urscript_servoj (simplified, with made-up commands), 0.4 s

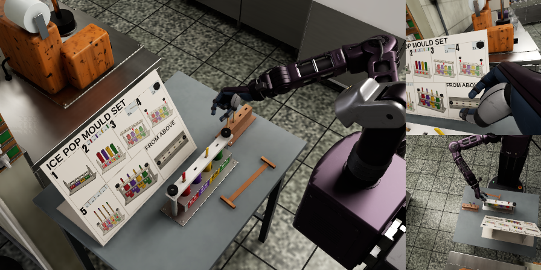R joints 79 65 -104 113 60 -11 83, 492 -113 240, -2 79 -61, 100 1 -2, 10, tips 13 23 105, 13 55 105, 6 37 62, -8 34 55, -18 33 50. Torso joints 758. Base. Camera -35 510 1220, 41 -44 -80, -72 -69 1
servoj([1.3868, 1.1354, -1.8071, 1.9721, 1.0515, -0.1895, 1.4554])
rq_move(224)
set_thumb([0.013, 0.023, 0.105])
set_index([0.013, 0.055, 0.105])
set_middle([0.006, 0.037, 0.062])
set_ring([-0.008, 0.034, 0.055])
set_little([-0.018, 0.033, 0.050])
set_torso([0.758])
set_base([0.000, 0.000, 0.0000])

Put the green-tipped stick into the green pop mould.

servoj([1.8492, 1.0582, -2.4468, 1.8743, 1.1713, 0.1411, 1.4635])
set_thumb([0.013, 0.024, 0.105])
set_index([0.012, 0.055, 0.106])
set_middle([0.005, 0.037, 0.061])
set_little([-0.017, 0.033, 0.050])
set_torso([0.759])
set_base([0.000, 0.000, -0.0001])
